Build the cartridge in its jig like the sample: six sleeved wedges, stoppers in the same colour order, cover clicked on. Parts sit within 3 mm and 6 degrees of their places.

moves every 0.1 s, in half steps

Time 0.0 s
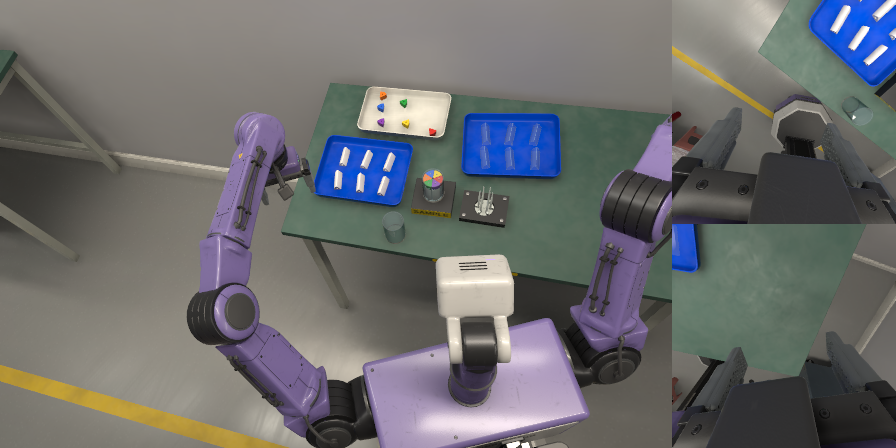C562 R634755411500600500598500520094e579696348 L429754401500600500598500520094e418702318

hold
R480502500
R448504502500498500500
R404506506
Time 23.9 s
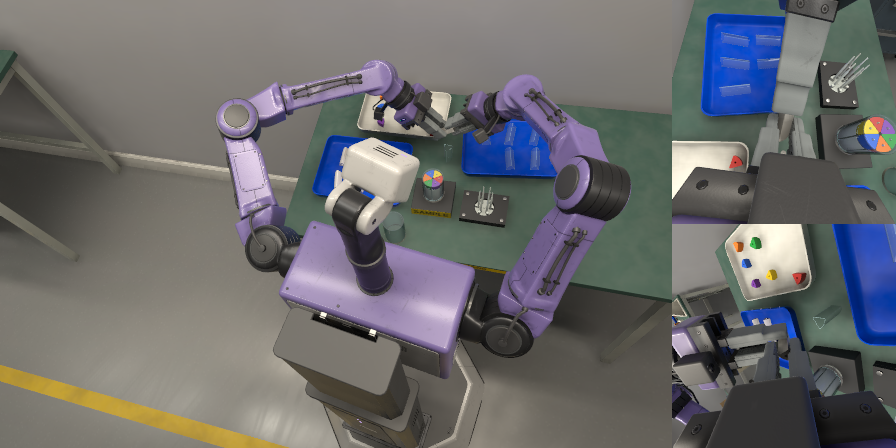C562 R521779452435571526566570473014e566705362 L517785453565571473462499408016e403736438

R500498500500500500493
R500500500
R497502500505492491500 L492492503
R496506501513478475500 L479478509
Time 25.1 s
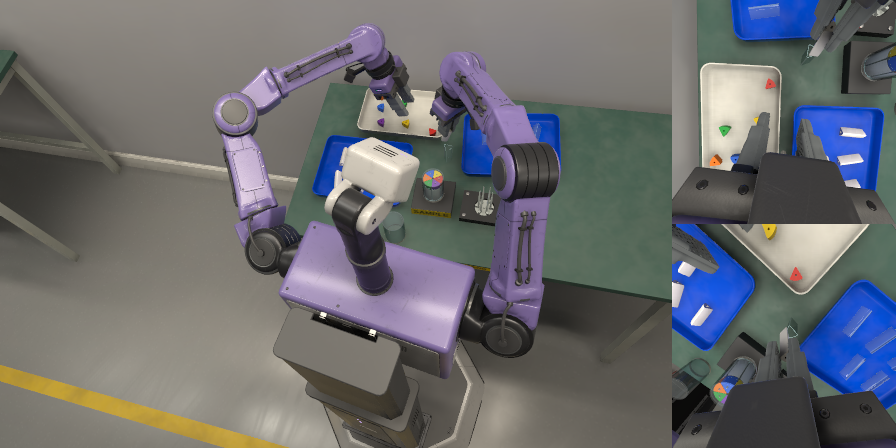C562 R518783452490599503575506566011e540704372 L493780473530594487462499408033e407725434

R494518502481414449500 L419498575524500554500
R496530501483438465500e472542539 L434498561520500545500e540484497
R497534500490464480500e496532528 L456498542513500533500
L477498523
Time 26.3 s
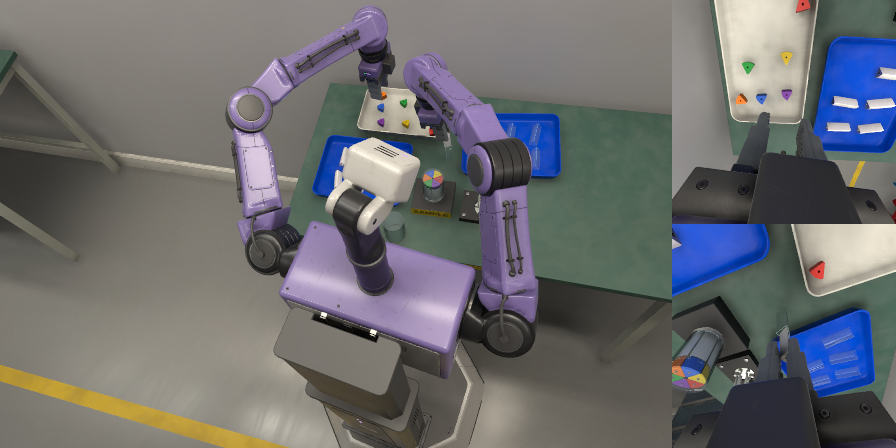C562 R517789453518598492540500592011e533713381 L478779487500600500462500408033e413721433

R500504500492500483500e487522515 L441486535
R500508500 L457490526
R500508500498500494500e506514511
R500508500e512510509
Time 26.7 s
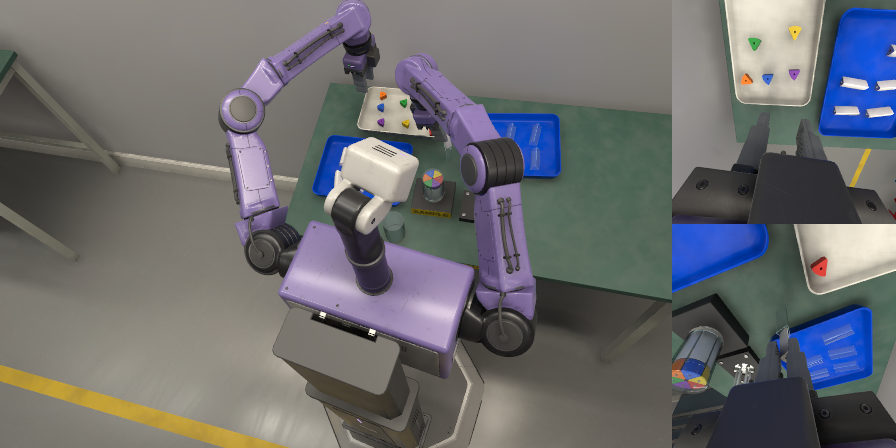C562 R516790453526596489540500592011e532716383 L470777492500600499462500408033e410722433

R500506503501500502500e518508507
R501506502503500508500
R504508499505500514500
hold
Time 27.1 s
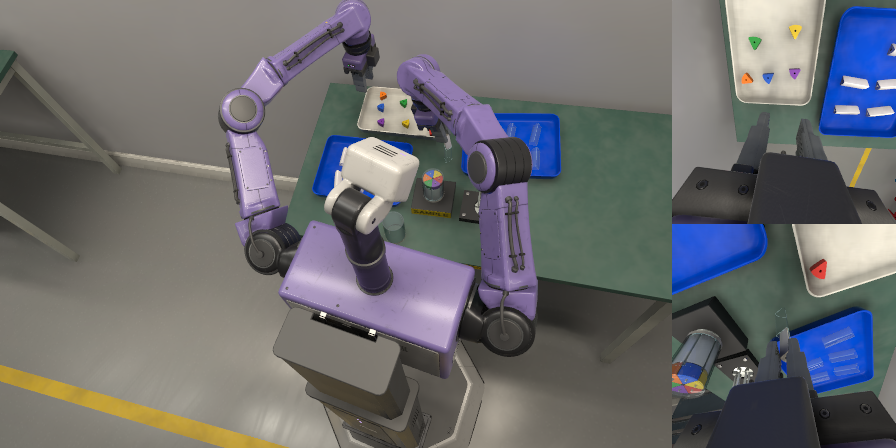C562 R517792453523597490540500592011e535716383 L470777492500600500462500408033e410722433

hold
hold
hold
R504506499504500512500
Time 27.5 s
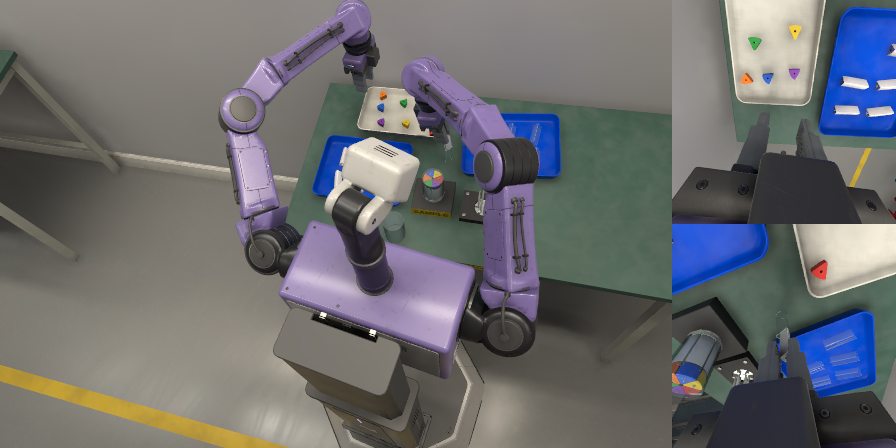C562 R517792453520598491539500592011e537716383 L470777491500600500462500408033e410722433

R508510497508500519500
R509520495508500519500
R506530498
R502538499
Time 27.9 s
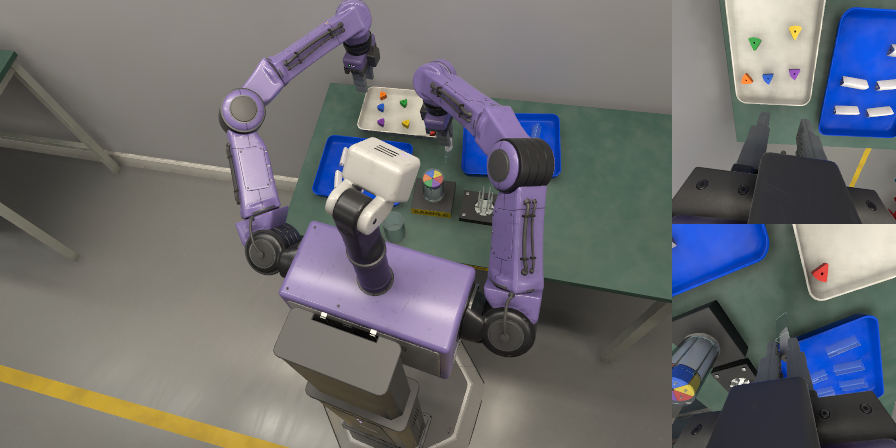C562 R518795452511599495539501592011e543714381 L470777491500600500462500408033e410722433

R498540501501500502500
R500528500
hold
R502504499
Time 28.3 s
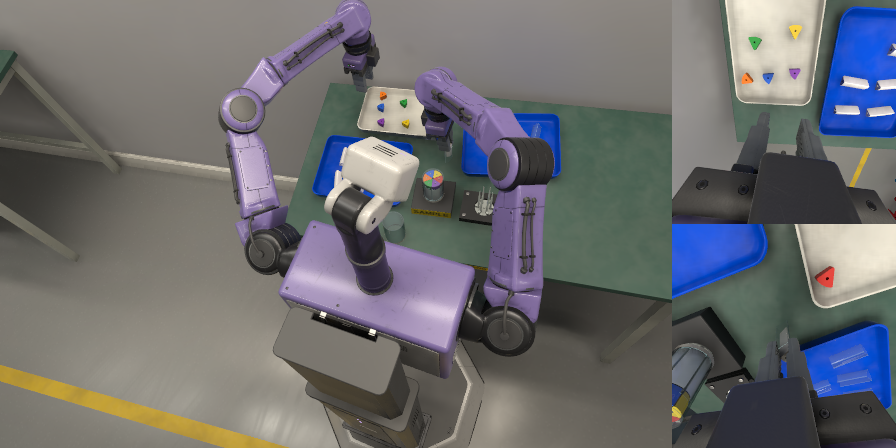C562 R518800452510599495539501592011e543716382 L470777492500600500462500408033e410722433

hold
hold
hold
R500498500500500500523 L500500500500500500496
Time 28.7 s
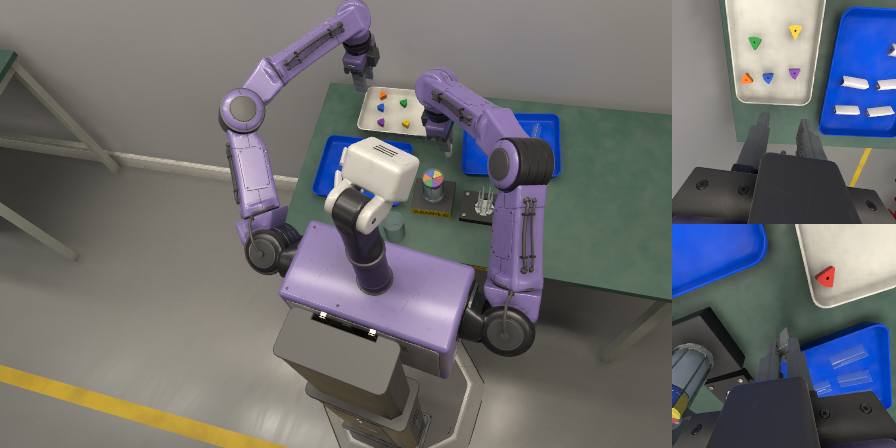C562 R518800452510599495539500592012e543716382 L470777492500600500462500408033e410722433

hold
hold
hold
R503486500 L509506495500508500500
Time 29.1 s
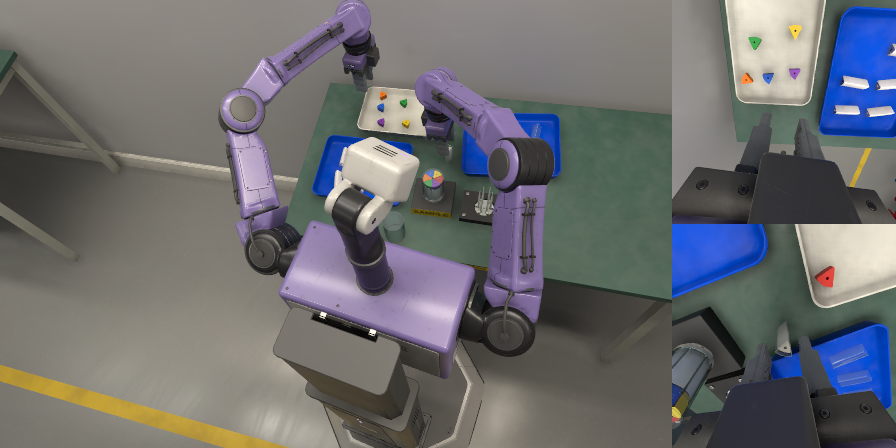C562 R518800452510599495539500592034e543716382 L470777492500600500462500408029e410722433

R506458501 L527514489500522500500
R534442501501500502500 L551528478500540500500
R583442499502500503500 L574540468500558500500
R627454498502500506500e583484463 L591548460502572499500e540532519
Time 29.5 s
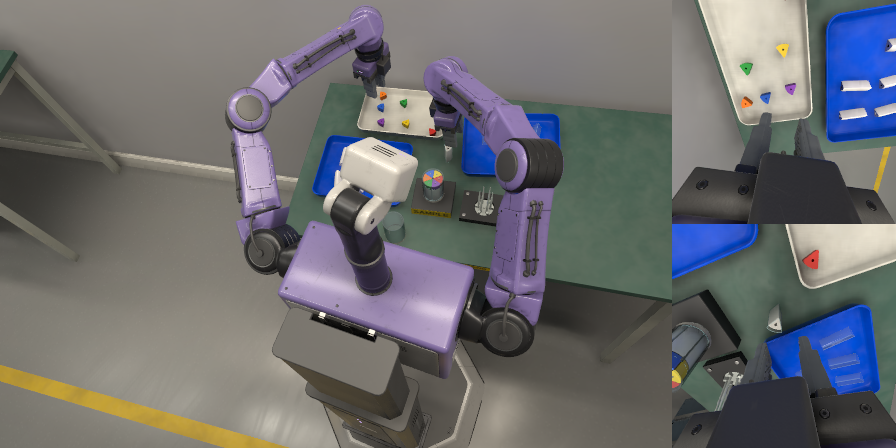C562 R526791452509600496539500592034e546713380 L478782488500600499440499420029e413724435

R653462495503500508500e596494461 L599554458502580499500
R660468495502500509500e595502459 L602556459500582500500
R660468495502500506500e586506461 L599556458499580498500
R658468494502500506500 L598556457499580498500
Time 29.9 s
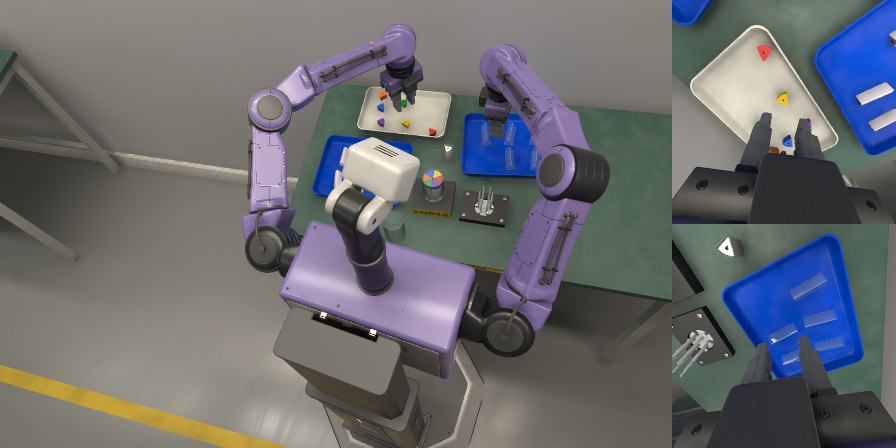C562 R553785452504600498539500592034e562712373 L495792481500600500410499456029e422730438

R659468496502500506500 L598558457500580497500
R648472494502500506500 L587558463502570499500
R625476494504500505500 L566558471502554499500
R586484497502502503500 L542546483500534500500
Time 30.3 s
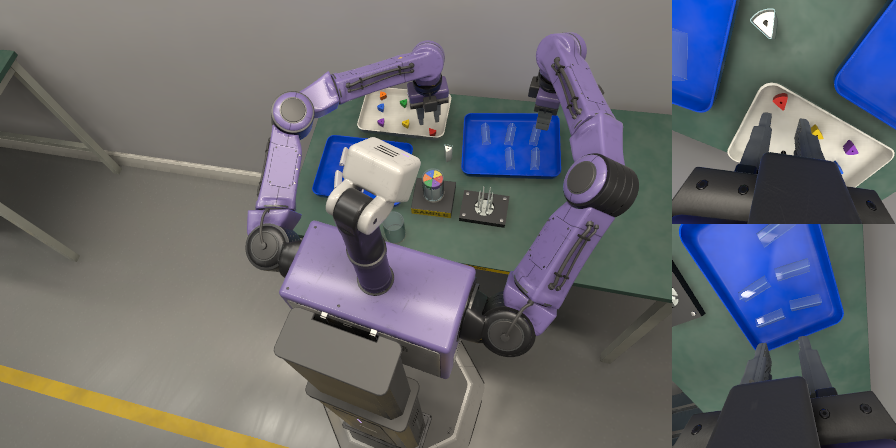C562 R577781451500600500539500592034e573715368 L509802475500600500400500494029e433737439

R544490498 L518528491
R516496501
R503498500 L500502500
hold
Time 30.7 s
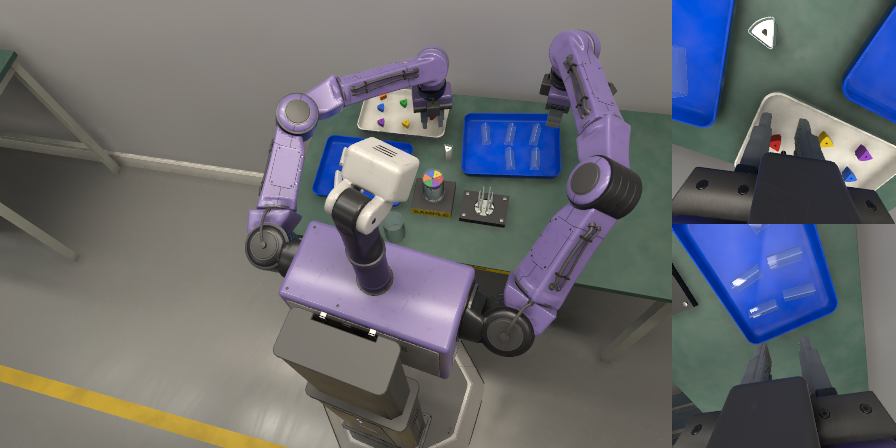C562 R580780451500600500540500592034e575716367 L511804474500600500400500499029e436739439

hold
L501496507502480499500
L499494518502456499500
L499490531500424500500e515494493
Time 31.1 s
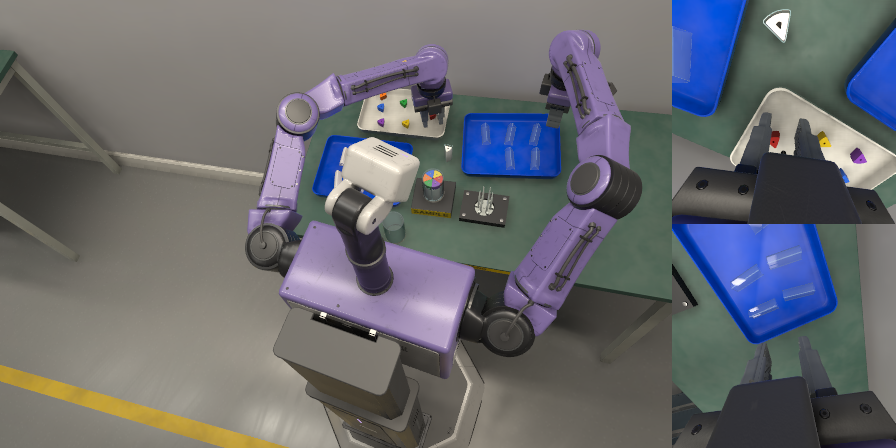C562 R580780451500600500540500592034e575716367 L511803476500600500401500484029e436738439

L499488541500400500500e527494492
L500486548500386500500e531498491
L500490548500384500500
L499502541500404500500
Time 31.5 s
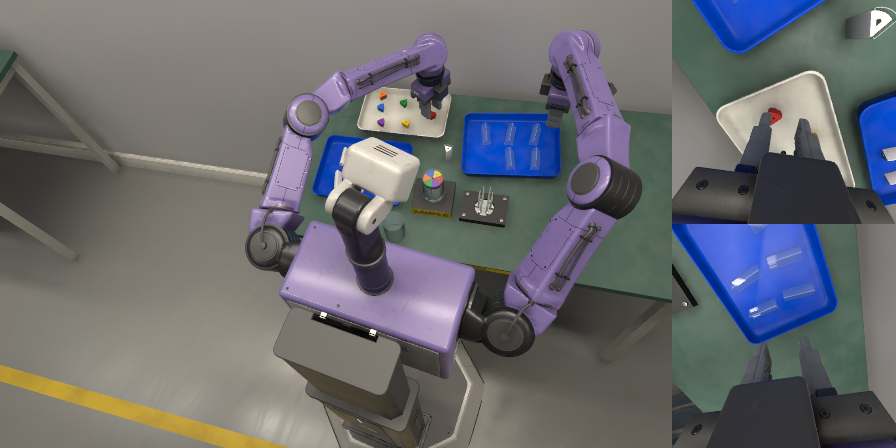C562 R580780451500600500540500592034e575716367 L511802484500600500431500428029e441738438

L499514528502430499500
L499516516502460499500
hold
hold
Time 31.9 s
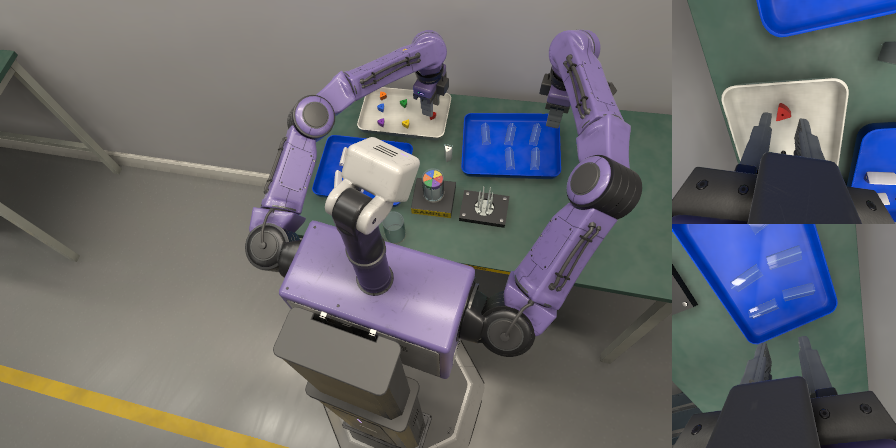C562 R580780451500600500540500592034e575716367 L511804487501600500450500413029e444738437

hold
hold
L500516500
L500530500
L500540500
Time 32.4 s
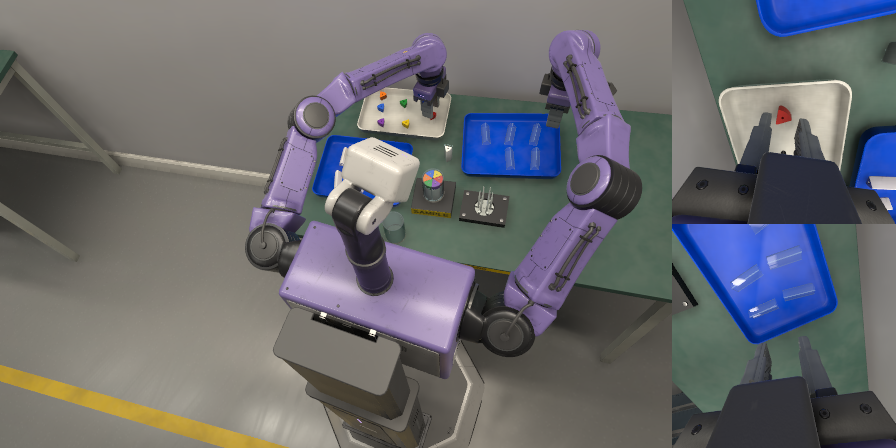C562 R580780451500600500540500592034e575716367 L511807487500600500451501413029e444739437

L500538500
L502526499
hold
hold
